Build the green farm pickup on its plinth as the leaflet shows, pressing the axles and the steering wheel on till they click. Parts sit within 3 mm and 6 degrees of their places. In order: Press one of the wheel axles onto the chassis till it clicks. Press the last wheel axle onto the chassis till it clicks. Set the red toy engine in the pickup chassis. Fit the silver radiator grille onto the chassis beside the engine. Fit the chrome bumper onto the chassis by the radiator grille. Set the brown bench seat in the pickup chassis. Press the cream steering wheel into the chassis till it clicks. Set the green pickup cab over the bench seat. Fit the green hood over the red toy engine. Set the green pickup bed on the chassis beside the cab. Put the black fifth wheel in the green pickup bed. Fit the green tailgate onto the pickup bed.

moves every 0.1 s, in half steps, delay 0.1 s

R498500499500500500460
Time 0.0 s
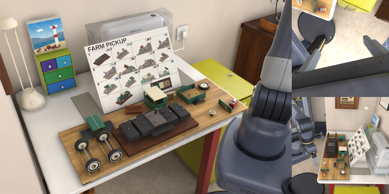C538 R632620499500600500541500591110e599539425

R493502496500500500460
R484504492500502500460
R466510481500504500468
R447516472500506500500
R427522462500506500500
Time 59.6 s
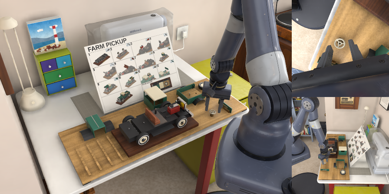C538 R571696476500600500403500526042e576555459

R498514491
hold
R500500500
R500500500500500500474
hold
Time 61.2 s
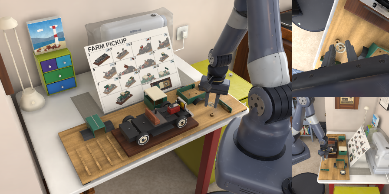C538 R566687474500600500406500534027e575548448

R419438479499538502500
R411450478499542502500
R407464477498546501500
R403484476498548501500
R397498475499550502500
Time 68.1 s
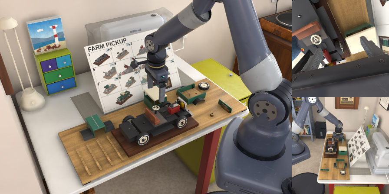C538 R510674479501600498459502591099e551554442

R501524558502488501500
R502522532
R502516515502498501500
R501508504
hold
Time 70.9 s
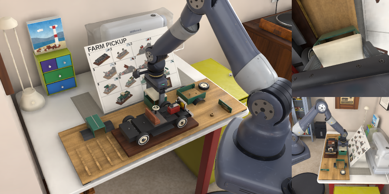C538 R510693493500600499450500587088e544567456

R501430496500504500500
R500418492500516500500
R501422488500530500500
R501434482500546500500
R500450475500558500500
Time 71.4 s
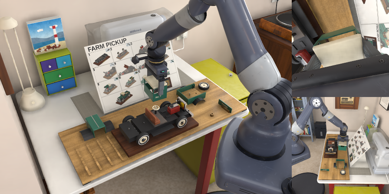C538 R510675492500600500461500592088e551557448

R499468471500566500500
R500480467500570500500
R500486469500572500500
R502486469500572500500
R502488469498572499500
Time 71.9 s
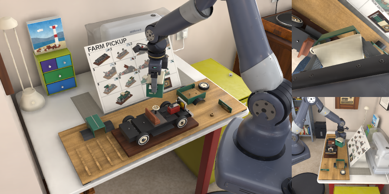C538 R509667484500600501522499597088e555552441

R502490468498574499500
R500494467500574500500
R500496467500572500500
R500496469500572500500
R502496469500572500500
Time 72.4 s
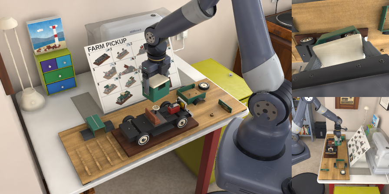C538 R509665475501600501580499561088e556549435

R502496469499572502500
R500498469499572502500
R502498469500572500500
R502496469498572499500
R502496468498574499500
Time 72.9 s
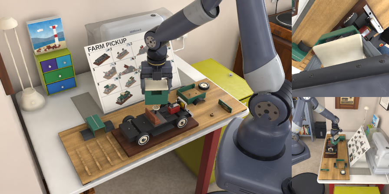C538 R509665468500600501600500503088e557547431

R500498467500574500500
R500498467500572500500
R501498471500570500500
R501502473500564500500
R502508478500554500500
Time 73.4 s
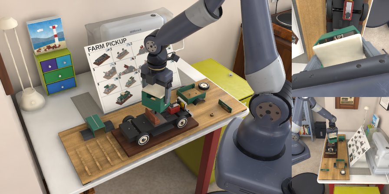C538 R509665458501600500574499433088e558545427

R502510484499538502500
R502510492499520502500
R501506496500508500500
R501502498
hold
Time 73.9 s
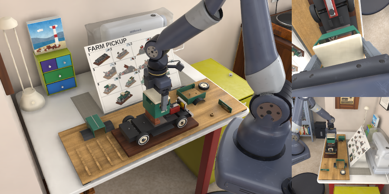C538 R509667454501600500550500414088e557546426

hold
hold
R502504501
R501508502
R502510501502500501500
R500510500
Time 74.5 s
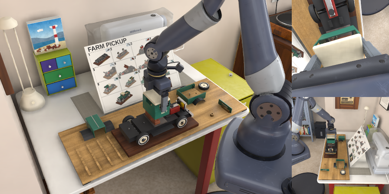C538 R509668454501600500551500414088e556546426

R501510498
R502510499502500501500
R502508501
R502508501
R502510499501500502500
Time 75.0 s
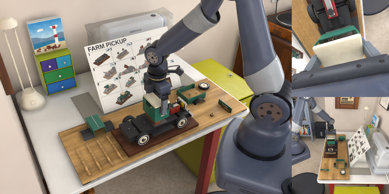C538 R509672454500600502551501414088e554547427

R502510499
R502510499
R500510500
R500510500502500501500
R502510501
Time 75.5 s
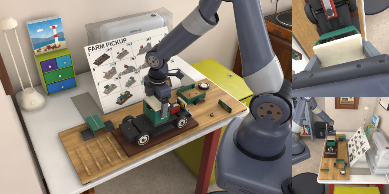C538 R509675454499600503551503414088e553548428

R502508499
R502508499
R502508501
hold
R499502504
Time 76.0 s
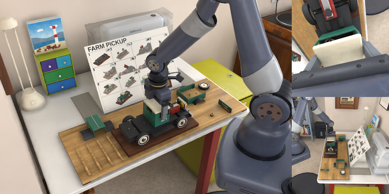C538 R509678454499600503551503414088e551549429

hold
R499502502497500497500
R499504502495500497500
R502506501
hold
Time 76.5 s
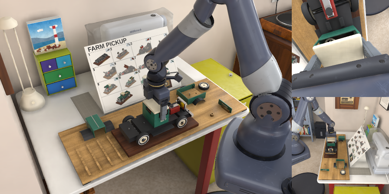C538 R509679454501600501550500414088e549550430

R502502499
hold
hold
R502498501
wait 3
R500500500500500500510
R500500500500500500508
hold
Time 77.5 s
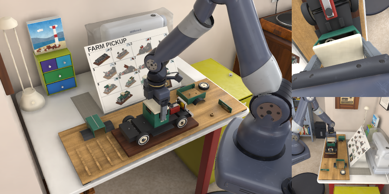C538 R509679454501600501550500414092e549550430

hold
R502494501
R502484501
R502468499
R502444501
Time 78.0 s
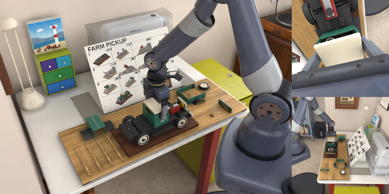C538 R509677454501600501550500414096e550550430

R498428499500496500500
R488430499500490500500
R469448500500478500470
R444476502500458500500
R421498500500440500500
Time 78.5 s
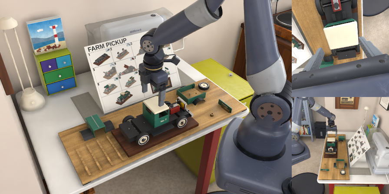C538 R506662454500600501558501418091e558545424

R409510501500432500500
R409520501500430500500
R407530500500428500500
R407538500500430500500
R407544500499430502500
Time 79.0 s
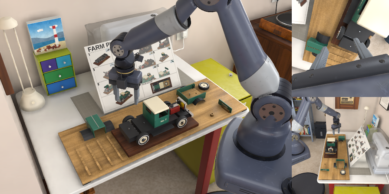C538 R481665455501600501595500468066e542554428

R409548501499430502500
R404552502499428502500
R415552500499436502500
R430556500499446502500
R452552502499462502500
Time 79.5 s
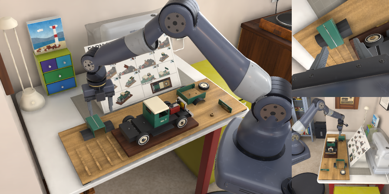C538 R454680455500600501593499537066e522573431

R477540502499480502500
R494526500
hold
R502502501
R504498501500500500500
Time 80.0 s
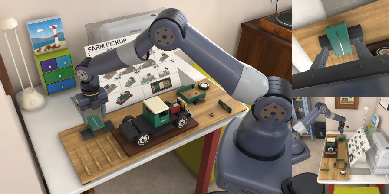C538 R449688455500600500587500549066e515583432

hold
R502498501
R502502501
R502512501
R502520501
R502522501
R502522501
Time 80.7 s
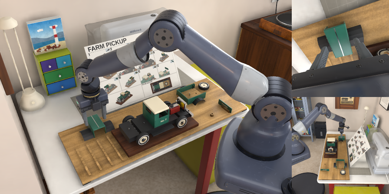C538 R449690455500600500587500550066e515585432

R502522501
R502520501
R502514499
R502508499
R502502501
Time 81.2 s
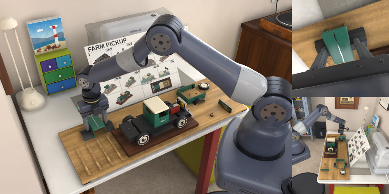C538 R449697455500600500587500550066e513588433

hold
R502498501500500500474
hold
hold
hold
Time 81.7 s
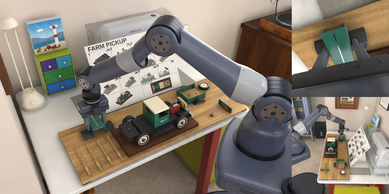C538 R449697455500600500587500550058e513589433

hold
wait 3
R502486501
R502472501
R506450502500498500500
R514432502500494500500
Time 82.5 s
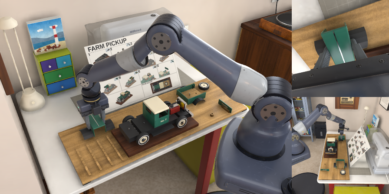C538 R449695455500600500587500550052e514587433

R532424504500482500500
R552426507500470500500
R572428511500460500500
R584428512500454500500
R586430510500452500500
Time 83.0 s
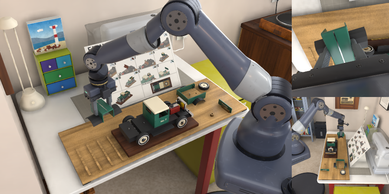C538 R457678457500600501577500564052e525570431

R586434510500450500500
R588440511501448498500
R594446512501448498500
R598464513501446498500
R604478515500440500500
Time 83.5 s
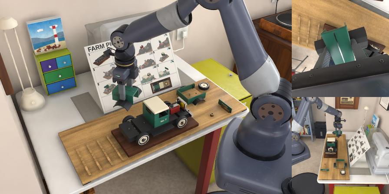C538 R481660459499600501539500592052e546552429

R607486516500438500500
R606490513501438498500
R608492514501438498500
R604498513501442498500
R586512512500450500500
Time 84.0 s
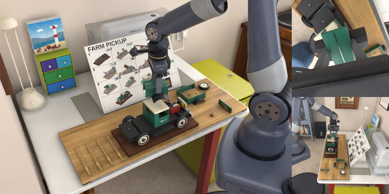C538 R509656463499600500483500599052e565543425

R564530509501462498500
R536548505501480498500
R516560502500492500500
R504550501
R502532501
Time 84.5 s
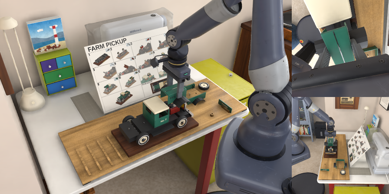C538 R527666465500600499450501587052e567543428

R502516501502500501500
hold
hold
hold
R499500498
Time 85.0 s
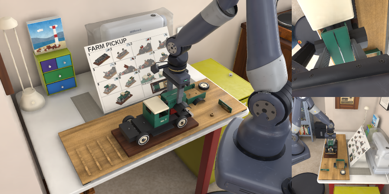C538 R527670465500600500450500587052e564544431

R495502497
R493504496501500498500
R497506497
R501508498
R502510499501500502500
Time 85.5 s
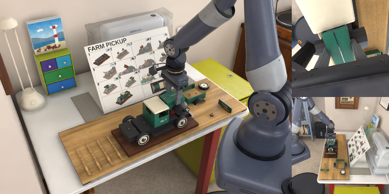C538 R526671464501600500450500587052e563545431

R502510499
R502510499501500502500
R500508500502500501500
R500508500502500501500
R502510499502500501500
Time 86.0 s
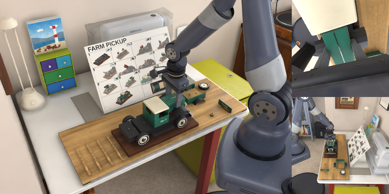C538 R526675464499600502450498587052e561545432

R502510499501500502500
R502510501501500502500
R502510501502500501500
R501510498504500501500
R501510498
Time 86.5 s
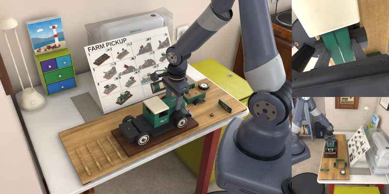C538 R526678464498600504450496586052e560547433

R502510501
R502508501502500501500
R500506500
R500506500
R499504502
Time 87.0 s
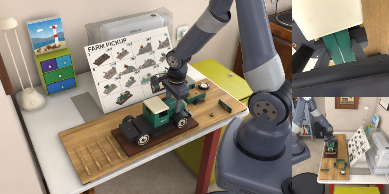C538 R526680464498600505450494586052e558548434

R499502504498500499500
R501502504493500496500
R501504502489500495500
R500504500
R501504498
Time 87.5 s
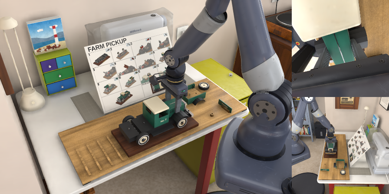C538 R526682464500600500450500586052e556549437

hold
hold
hold
R502502501500500500510
R502502501500500500508
hold
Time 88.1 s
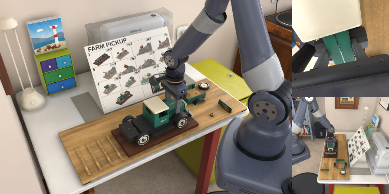C538 R526682464500600500450500586058e556550437

R500500500
R500496500
R500484500
R502466501
R505448505
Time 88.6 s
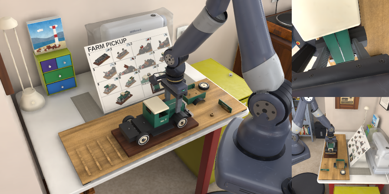C538 R526680464500600500450500586060e557549437

R511446520500500500540
R528464544500500500540
R540488568498500499537
R548508583
R551522588
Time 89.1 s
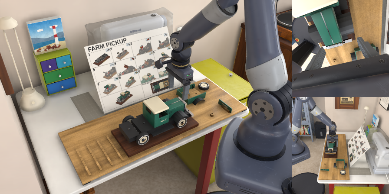C538 R533671476500600499450501586087e565545435

R553530590502500501500
R551538588
R550542586
R548544583
R543548573
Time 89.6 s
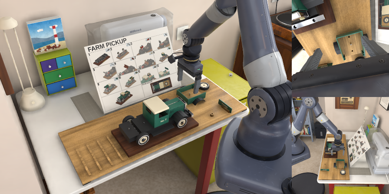C538 R547681500500600499450501586102e568553453

R533548554
R519540530
R508530510
hold
R501504498500502500500
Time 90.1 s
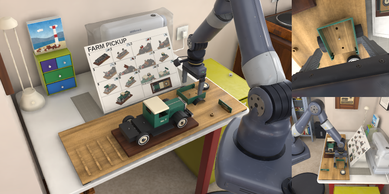C538 R553691510500600499450501586102e569562466

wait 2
R500498500
hold
R501506498
R499516498
R499522498
